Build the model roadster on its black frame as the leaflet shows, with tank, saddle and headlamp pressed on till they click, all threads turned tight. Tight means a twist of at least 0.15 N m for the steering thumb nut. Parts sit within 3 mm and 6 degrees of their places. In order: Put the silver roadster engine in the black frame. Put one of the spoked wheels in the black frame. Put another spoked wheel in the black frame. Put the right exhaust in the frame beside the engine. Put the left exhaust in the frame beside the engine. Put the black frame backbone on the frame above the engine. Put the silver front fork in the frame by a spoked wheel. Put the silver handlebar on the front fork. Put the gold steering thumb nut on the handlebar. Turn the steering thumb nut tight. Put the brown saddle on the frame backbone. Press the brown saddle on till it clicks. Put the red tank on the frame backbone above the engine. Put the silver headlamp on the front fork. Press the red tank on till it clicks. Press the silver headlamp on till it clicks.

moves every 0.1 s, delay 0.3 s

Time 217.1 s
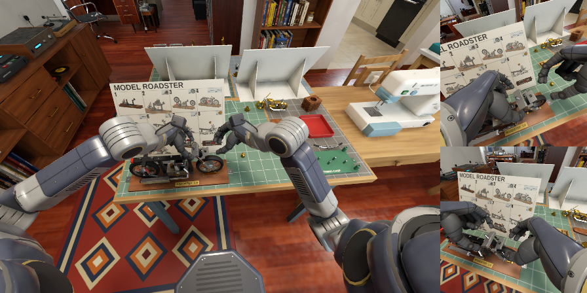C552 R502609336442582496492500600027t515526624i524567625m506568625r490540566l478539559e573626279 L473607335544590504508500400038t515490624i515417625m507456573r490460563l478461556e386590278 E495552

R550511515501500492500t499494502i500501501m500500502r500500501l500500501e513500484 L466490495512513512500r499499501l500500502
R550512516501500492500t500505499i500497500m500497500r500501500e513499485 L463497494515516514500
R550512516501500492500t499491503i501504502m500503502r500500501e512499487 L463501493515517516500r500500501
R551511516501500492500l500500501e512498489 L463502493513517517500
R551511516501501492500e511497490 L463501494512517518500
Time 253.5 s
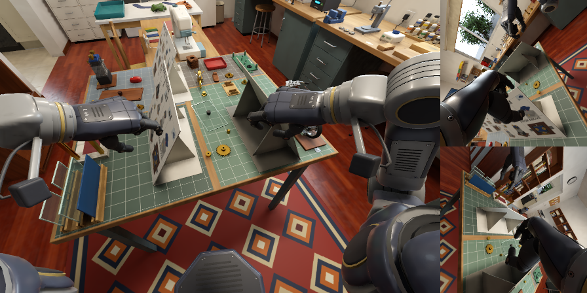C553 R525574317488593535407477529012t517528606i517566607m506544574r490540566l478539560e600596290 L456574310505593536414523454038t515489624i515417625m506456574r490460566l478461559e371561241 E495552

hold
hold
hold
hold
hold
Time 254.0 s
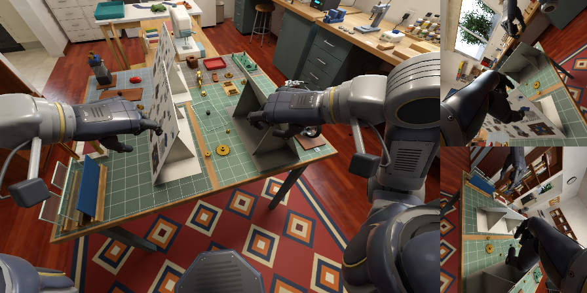C553 R525574317488593535407477529012t517528606i517566607m506544574r490540566l478539560e599596290 L456574310505593536414523454038t515489624i515417625m506456574r490460566l478461559e370561241 E495552

Rt500498502i500502504m500500502
Rt501491511i500511513m499501515
Rt502476517i502526517m498518538
Rt501468515i503534512m499549547
Rt500471506i505526503m501558533
Rt497483500i505512499m502540513
Rt497492498i504503499m501521501
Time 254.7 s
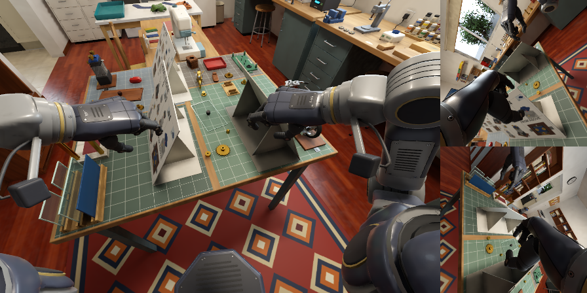C553 R525574317488593535407477529041t519512621i518586624m505551602r490540566l478539560e599596290 L456574310505593536414523454038t515489624i515417625m506456574r490460566l478461559e370561241 E495552

hold
R500501499t499503501i501498501m500499500
R496507503499501500500t499512501i500490501m500489500
R490515509497503500500i500489500
R484524515495506501500t500512500i500490500m500489500
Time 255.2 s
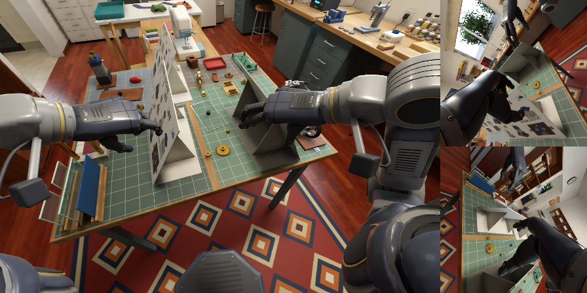C553 R525574317488593535407477529096t516488623i524604625m506605626r490540566l478539560e599596290 L456574310505593536414523454038t515489624i515417625m506456574r490460566l478461559e370561241 E495552

R478532520494508501500t500510499i500491499m500488499
R476536523493509501500t500511500i500489500m500488500
R475537524493509500500t500513500i500489500m500488500
R475537524494510500500t500512500i500488500m500488500
R475537524494510500500t500510500i500494500m500495500
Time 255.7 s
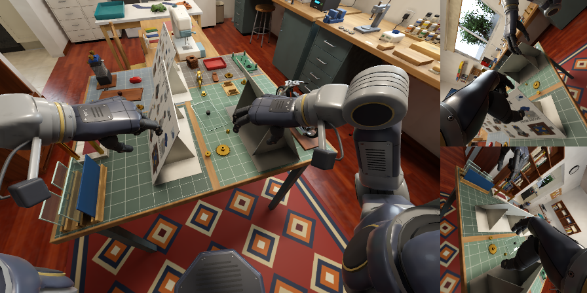C553 R517586324490596528411479540066t515506624i524588626m506587625r490540566l478539560e592604291 L456574310505593536414523454038t515489624i515417625m506456574r490460566l478461559e370561241 E495552

R475537525494510500500t500502500i500494500m500495500e483506507
R474537525494510500500t500502500m500497500
R474538525494510500500m500498500
R475538524494510499500t500499500m500499500
R475537524494510499500t500502500i500498500m500498500
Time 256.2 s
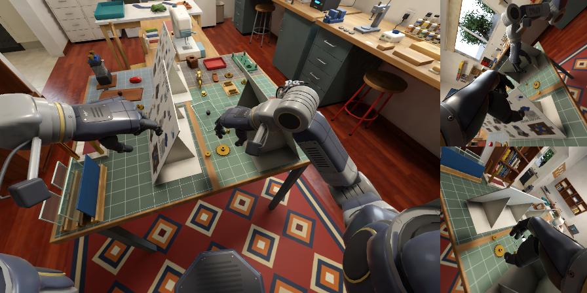C553 R503606338495599516420487558040t515519624i524574626m506574625r490540566l478539560e582609293 L456574310505593536414523454038t515489624i515417625m506456574r490460566l478461559e370561241 E495552

R475537525494509499500i500499500m500499500
R478539522495508499500t500502500e480498510
R483540517496507499500m500501500
R490534510498505500500
R497526504
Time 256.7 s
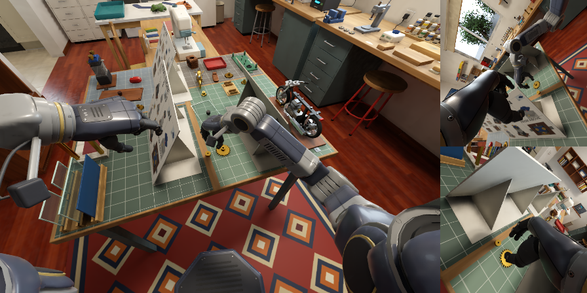C553 R489627351499600503431497572036t515521624i524572626m506572625r490540566l478539560e570611298 L456574310505593536414523454038t515489624i515417625m506456574r490460566l478461559e370561241 E495552

R501515501
R501506500
hold
hold
R501500499
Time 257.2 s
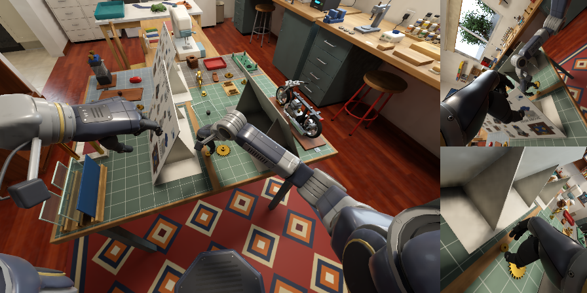C553 R485641355500600500435500576036t515521624i524572626m506573625r490540566l478539560e567614296 L456574310505593536414523454038t515489624i515417625m506456574r490460566l478461559e370561241 E495552

hold
R501503499
R501513498500498499500
R502520497500497499500
R502520497
R501515498
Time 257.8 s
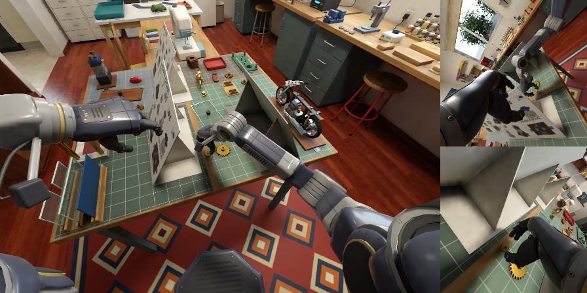C553 R485643355500600500434500575036t515521624i524572626m506573625r490540566l478539560e567614296 L456574310505593536414523454038t515489624i515417625m506456574r490460566l478461559e370561241 E495552

R501508499
hold
hold
hold
hold
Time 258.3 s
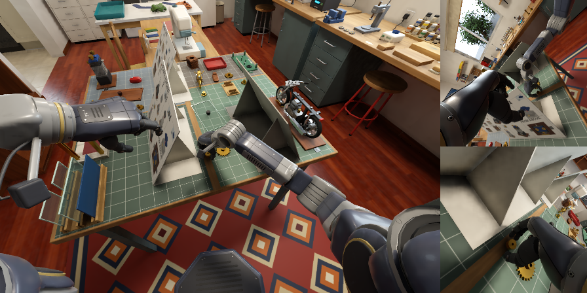C553 R486650354501600500433500574036t515521624i524572626m506573625r490540566l478539560e567617293 L456574310505593536414523454038t515489624i515417625m506456574r490460566l478461559e370561241 E495552

hold
R501500497
hold
R501500498
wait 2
Rt500502500i500497500m500498500
Rt500505500i500494500m500495500
hold
Rt500505500i500494500m500495500
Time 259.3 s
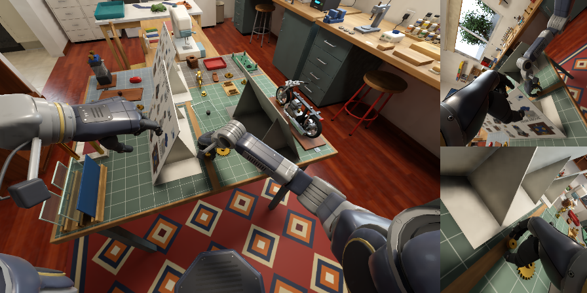C553 R486650353501600500433500574035t515522624i524571626m506572625r490540566l478539560e567617293 L456574310505593536414523454038t515489624i515417625m506456574r490460566l478461559e370561241 E495552

Rt500504500i500494500m500495500
Rt500504500i500494500m500495500
Rt500504500i500494500m500495500
Rt499505500i500493500m500495500
Rt500505499i499497499m500498499l501500499
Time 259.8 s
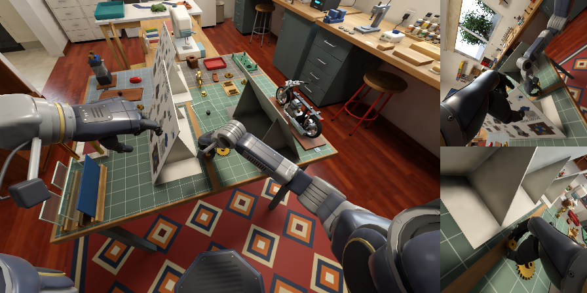C553 R486650354501600500433500574020t516528625i524562626m506564626r490540566l478539560e567617293 L456574310505593536414523454038t515489624i515417625m506456574r490460566l478461559e370561241 E495552

Rt501513496i499494497m500495497r500500497l501501498
Rt502521493i498492496m500492496l501500497
R501494498t502520493i498491496m500491496r500500497l501500497
R502483496t502520493i498489496m500489496r500500497l501500497e503492508
R504474495r500500497
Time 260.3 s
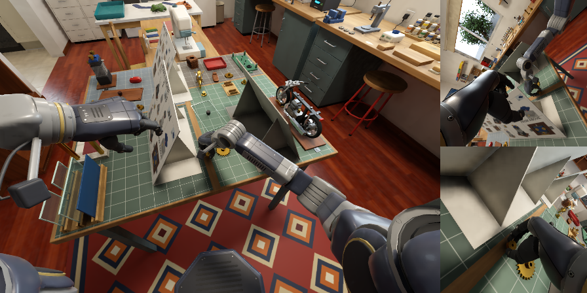C553 R486650354501600500433500574016t515530624i524559626m506563625r490540564l479539558e567617293 L456574310505593536414523454038t515489624i515417625m506456574r490460566l478461559e370561241 E495552

R505471495501499500500m499489496r500500497l500500498
R510467491503496501500r500500497l500500498
R517464485504494501500
R523462481505493501500r500501498l500501498
R525461478506492501500e522494496
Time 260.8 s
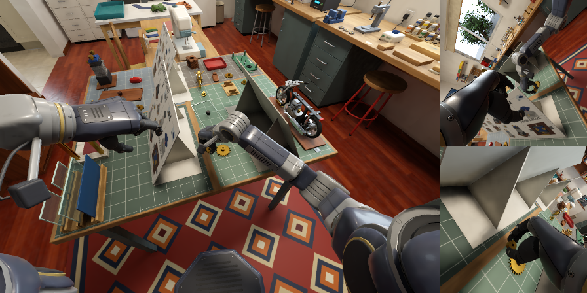C553 R488636351500600503431498572015t515531624i524559625m506563626r490540560l479539554e570614295 L456574310505593536414523454038t515489624i515417625m506456574r490460566l478461559e370561241 E495552

R525461478506491501500e523492497
R525462478506491501500r499501498l500501499e521491497
R525462478506491501500
R525462478506491501500
R525462478506491500500r500502499l500501499
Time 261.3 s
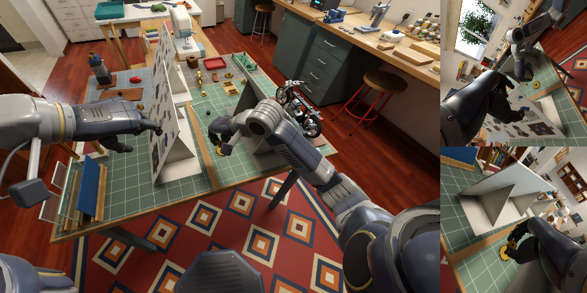C553 R501614340496599514421488561015t515531624i524559625m506563626r490541557l479540552e581611292 L456574310505593536414523454038t515489624i515417625m506456574r490460566l478461559e370561241 E495552

R525462478506491500500
R525462478507491500500
R525462478507491500500
R525462479506492500500e520476503
R523464480506492500500
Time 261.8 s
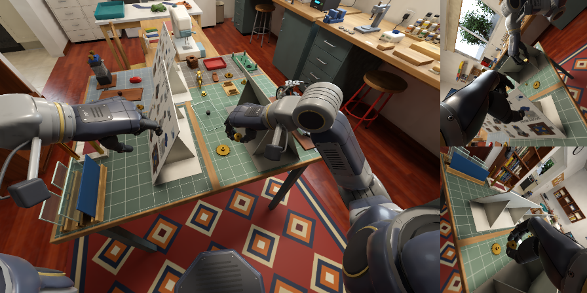C553 R514592329492596526413481545015t515531624i524559625m506563626r490543556l478542551e591605290 L456574310505593536414523454038t515489624i515417625m506456574r490460566l478461559e370561241 E495552

R519471483505494499500
R514480487503495499500
R507489493501497500500
R502496497
R501500499500500500500
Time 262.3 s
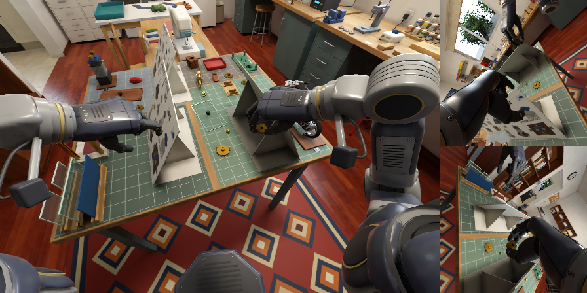C553 R525575320489593535408478531015t515531624i524559625m506563626r490543556l478542551e599596291 L455574310505593536414523454038t515489624i515417625m506456574r490460566l478461559e370561241 E495552

hold
R500500499
R500497499 L500498499
R500491499e501488501 L500491499e500489502
R500484499e501480500 L500483499e500480501
R501478499e501474502 L501478498e500475502
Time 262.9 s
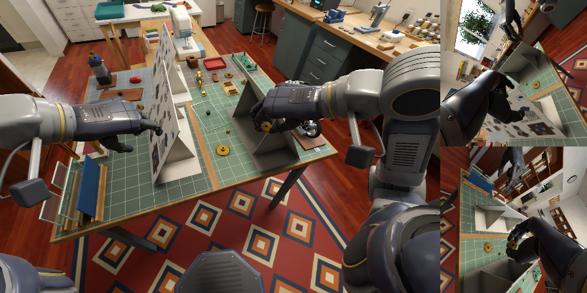C553 R525574320489593535407478530015t515531624i524559625m506563626r490543556l478542551e599594291 L455574310505593536414523454038t515489624i515417625m506456574r490460566l478461559e370561241 E495552

R501475498e501472505 L501476498e500475503
R500477498e500474504 L500477499e500477503
R500479499e500476502 L500479499e500477502
R500480499e500477501 L500480499e500477501
R500481499e500478500 L501481499e500477501
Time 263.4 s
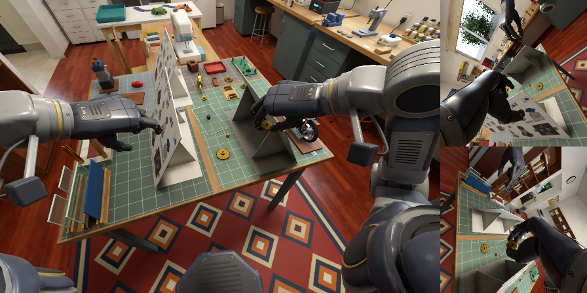C553 R525572320489593535407478530015t515531624i524559625m506563626r490543556l478542551e600593292 L456573310505593536414523454038t515489624i515417625m506456574r490460566l478461559e370560242 E495552

R500485499e500482498 L501485499e500480500
R501492499e500489498 L500492498e500487500
hold
hold
R500500499
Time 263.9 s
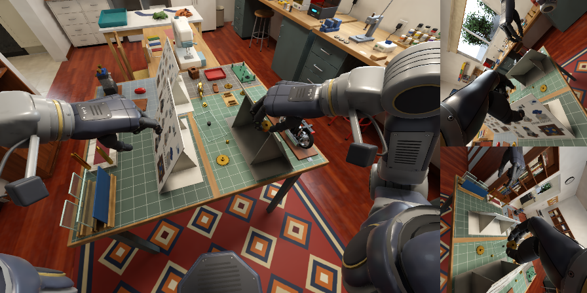C553 R525574320489593535407477530015t515531624i524559625m506563626r490543556l478542551e599595291 L456574310505593536414523454038t515489624i515417625m506456574r490460566l478461559e370561241 E495552

hold
hold
B500498500
B500494501
B500487503
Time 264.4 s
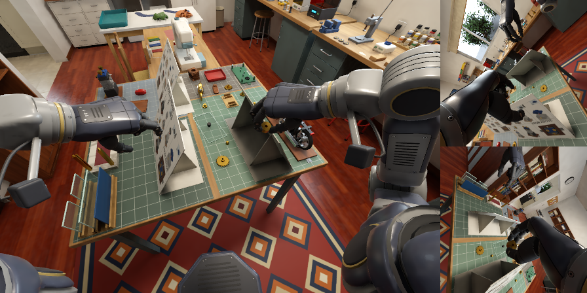C553 R525574320489593535407478530015t515531624i524559625m506563626r490543556l478542551e599595291 L455574310505593536414523454038t515489624i515417625m506456574r490460566l478461559e370561241 E495552

B500480504
Rt503520494i498490497m500489495 B501474505
B501469505
B501463506
B501457508
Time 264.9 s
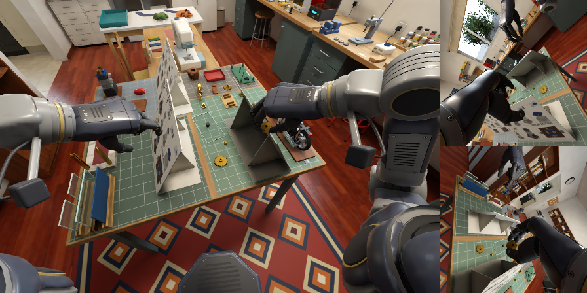C553 R526574320489593535407478530015t515531624i524559625m506563626r490543556l478542551e601595291 L456574310505593536414523454038t515489624i515417625m506456574r490460566l478461559e371561241 E495552

B501452509
B501448510
B502444510
B502441511
L502501500 B502438512
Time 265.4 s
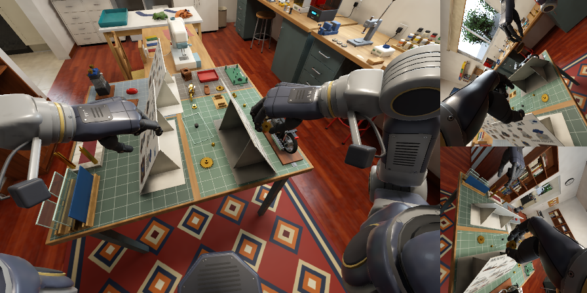C553 R526574320489593535407478530015t517531625i524559626m507562625r490543556l478542551e600595291 L456574310505593536414523454038t515489624i515417625m506456574r490460566l478461559e371561241 E495552

B502435512
B502433512
B502432512
B502431513
B502430513
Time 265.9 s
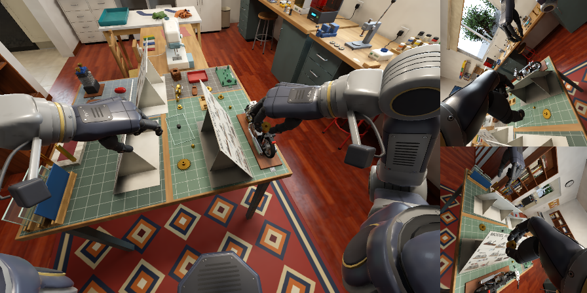C553 R525574320489593535407478530015t517531625i524559626m507562625r490543556l478542551e603595292 L456574310505593536414523454038t515489624i515417625m506456574r490460566l478461559e374561241 E495552

B502431513
B502433512
B501434512
Rt501520493 B501436512
B502439511
